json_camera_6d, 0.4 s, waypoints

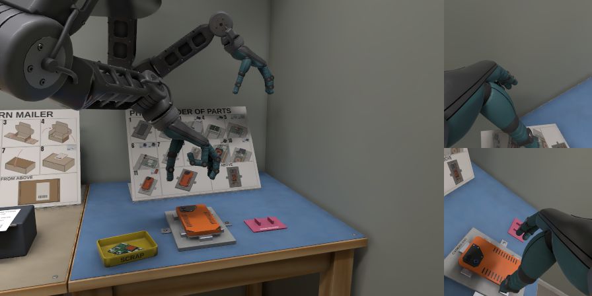R -74 63 833, -1 98 20, 96 -5 29, 85, tips 15 -3 124, 24 97 125, 6 97 126, -10 40 66. L 99 -181 1092, -1 98 20, -95 5 -30, 96, tips 15 12 123, 21 -106 124, 4 -106 125, -13 -107 122. Base. Camera 368, 1 -98 -20
{"right": {"position": [-0.074, 0.063, 0.833], "rotation": [-0.293, -0.196, 0.936, 0.956, -0.046, 0.289], "gripper": 0.085, "thumb": [0.015, -0.003, 0.124], "index": [0.024, 0.097, 0.125], "middle": [0.006, 0.097, 0.126], "ring": [-0.010, 0.040, 0.066]}, "left": {"position": [0.099, -0.181, 1.092], "rotation": [0.299, 0.192, -0.935, -0.954, 0.051, -0.295], "gripper": 0.096, "thumb": [0.015, 0.012, 0.123], "index": [0.021, -0.106, 0.124], "middle": [0.004, -0.106, 0.125], "ring": [-0.013, -0.107, 0.122]}, "base": [0.000, 0.000, 0.000]}

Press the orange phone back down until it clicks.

{"right": {"position": [-0.097, 0.049, 0.823], "rotation": [-0.296, -0.190, 0.936, 0.955, -0.047, 0.293], "gripper": 0.096, "thumb": [0.015, -0.011, 0.123], "index": [0.024, 0.104, 0.125], "middle": [0.006, 0.105, 0.126], "ring": [-0.010, 0.040, 0.065]}, "left": {"position": [0.099, -0.180, 1.091], "rotation": [0.299, 0.193, -0.934, -0.954, 0.051, -0.295], "gripper": 0.096, "thumb": [0.015, 0.012, 0.123], "index": [0.021, -0.106, 0.124], "middle": [0.004, -0.106, 0.125], "ring": [-0.013, -0.107, 0.122]}, "base": [0.000, 0.000, 0.000]}
